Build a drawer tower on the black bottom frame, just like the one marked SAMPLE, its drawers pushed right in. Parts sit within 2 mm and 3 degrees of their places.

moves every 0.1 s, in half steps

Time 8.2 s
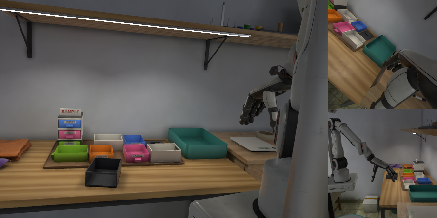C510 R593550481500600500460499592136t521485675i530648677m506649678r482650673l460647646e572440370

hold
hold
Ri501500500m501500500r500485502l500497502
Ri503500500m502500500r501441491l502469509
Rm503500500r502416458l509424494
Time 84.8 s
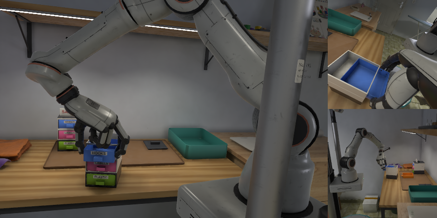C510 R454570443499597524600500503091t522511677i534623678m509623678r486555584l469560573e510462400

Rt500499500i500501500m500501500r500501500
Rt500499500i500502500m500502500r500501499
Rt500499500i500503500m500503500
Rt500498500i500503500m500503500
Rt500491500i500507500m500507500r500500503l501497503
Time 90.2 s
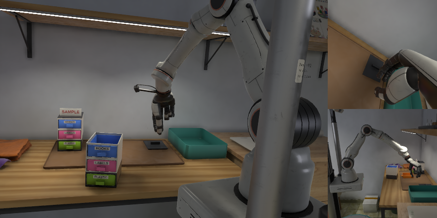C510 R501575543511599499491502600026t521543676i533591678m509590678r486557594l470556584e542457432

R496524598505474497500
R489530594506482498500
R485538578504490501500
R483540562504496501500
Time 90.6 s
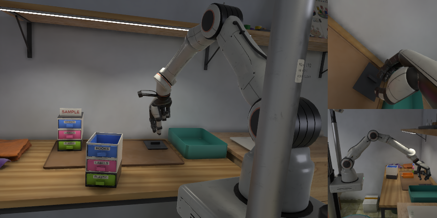C510 R499582562514599502476502597026t521543676i533591678m509590678r486557594l470556584e540470447

R488534540
R491524523
R496512509
hold
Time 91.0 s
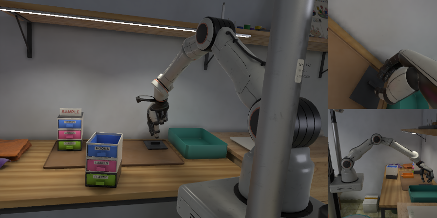C510 R497588568514599503476501597026t521543676i533591678m509590678r486557594l470556584e538477451

hold
hold
R502510499
R502522501
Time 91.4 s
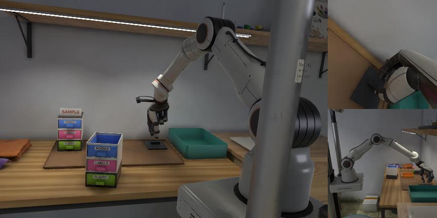C510 R497588569514599504476500597026t521543676i533591678m509590678r486557594l470556584e538477452

R504530501
R504530501501500502500
R502526499
R502522499
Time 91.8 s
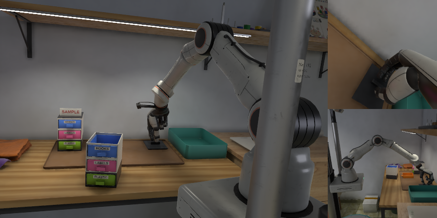C510 R497595569513599503476500597026t521543676i533591678m509590678r486557594l470556584e537480454

R501514498
R502508499
hold
hold
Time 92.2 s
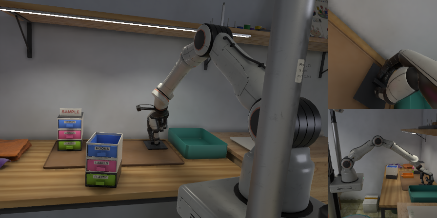C510 R497597569513599504476499597026t521543676i533590677m509590678r486557594l470556584e537481454

hold
Rt500505500i500498501m500495500
hold
R501502496i500497500m500495500
Rt500504500i500495500m500495500
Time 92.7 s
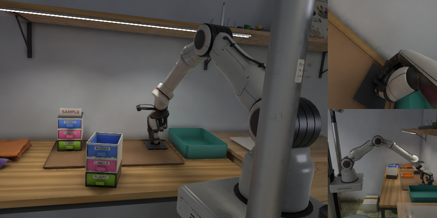C510 R497597569513599504476499597018t521547677i533587678m509585678r486557594l470556584e537481454

Rt500504500i500495500m500495500
R503502497t500499500i500495500m500495500
Ri500494500m500495500
Ri500494500m500499500
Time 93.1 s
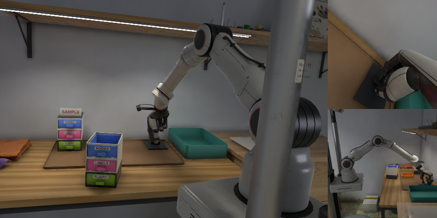C510 R497597570513599504476499597012t521546677i533581678m509580678r486557594l470556584e537481454

Ri500495500m500501500
R501500496i500496500
R501490496t501512497i499495498m499494498r500500498l500500499
R501476498t502523493i498491496m499488495r500500496l500500496
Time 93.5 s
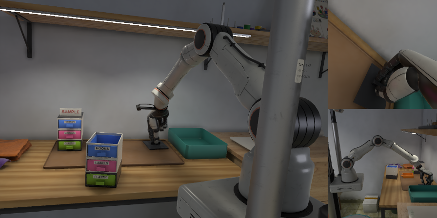C510 R497596569513599504476500597010t521547676i533578678m509579678r486557593l470556584e537481454

R502456499t504531489i497487494m499485493r500500496l501500496
R502442499i497486494r500500496l501501496
R501442498m499485493r500500496l501501496
R502452499r500501496
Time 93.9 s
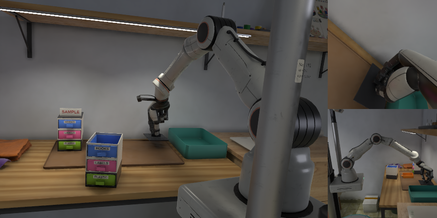C510 R497585569513599504476499597008t521549676i533578678m509578678r486557587l470557578e538476451

R500470500r500501496l500501497
Rm499486493r500501496l500501497
hold
Rr500501496l500501497
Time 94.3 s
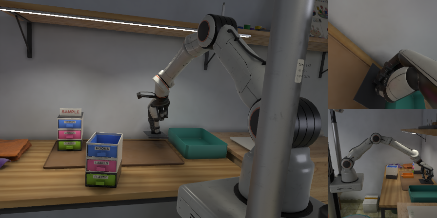C510 R497583569513599504476500597008t521549676i533578678m509578678r486558583l470558575e539475450

R500494494
R493482479
R483466459t503529490r499502499l500501499
R474452441
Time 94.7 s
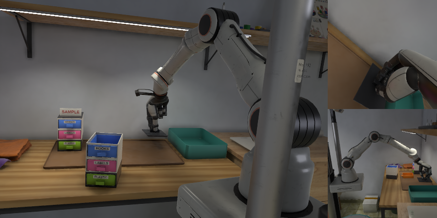C510 R495578563513599504476499597008t521549676i533578678m509578678r486559580l469559573e539471447

R469448428500502500500
R465450420499504498500
R461454415499506498500i497485494r500501499
R461460413499506498500
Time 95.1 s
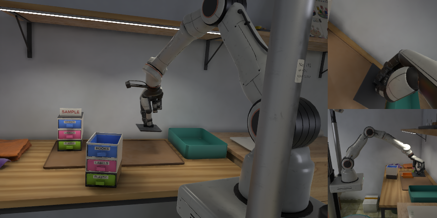C510 R487568546513599505480498598008t521549676i534578678m509578678r486561580l469560572e538460434

R458464410499508498500
R460466409499508498500
R459466407499508498500
R460468409499508498500
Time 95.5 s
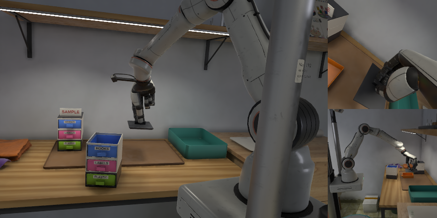C510 R478561527514599506485496599008t521549676i534578678m509578678r486561579l469560572e538453422

R459470407499508498500
R461472407499508498500
R463474406498506499500
R463476406497506497500
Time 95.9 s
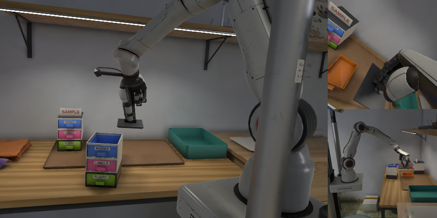C510 R469556507515599507491495599008t521549676i534578678m509578678r486561579l469560572e538449411

R463476406497506497500
R463478406499506498500
R463476404499506498500
R465478406498506499500
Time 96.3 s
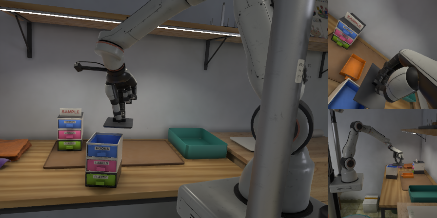C510 R460551486516598507495494600008t521549676i534578678m509578678r486561579l469560572e538447403

R466480408498506499500
R473486418498504499500
R479494433498502499500
R486502454498502499500
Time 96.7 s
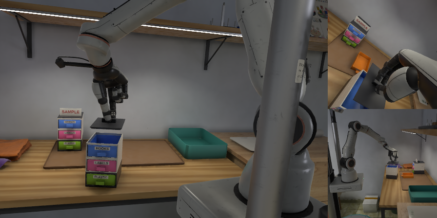C510 R454549470517598507498493600008t521549676i534578678m509578678r486561579l469560572e537446398

R492508471
R498506486
hold
hold
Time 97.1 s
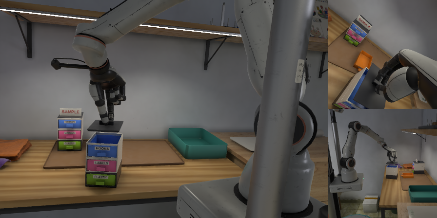C510 R454550468517598506499494600008t521549676i534578678m509578678r486561579l469560572e536446397

hold
Ri497486494r499498503
hold
Rr500498503
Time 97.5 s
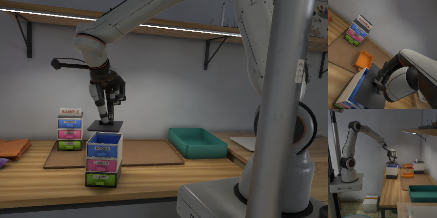C510 R454550468517598506499494600008t522549676i534578678m509578678r485559582l469560573e536446397

Rr500497502
Rr500497502
Rr500497502
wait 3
R502510501498502501500
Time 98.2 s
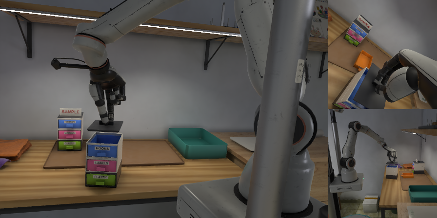C510 R454550468517598506499495600008t522549676i534578678m509578678r486555584l469560573e536446397

R501522502
R500528500498502501500
R502528499
R504526499
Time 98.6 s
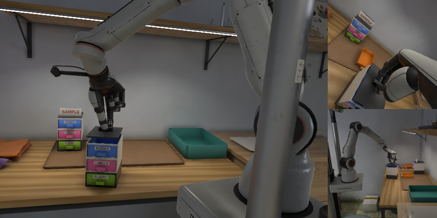C510 R453557468517598504500496600008t522549676i534578678m509578678r486555584l469560573e533448399

R504520499
R502512499
R502508499
R502506499
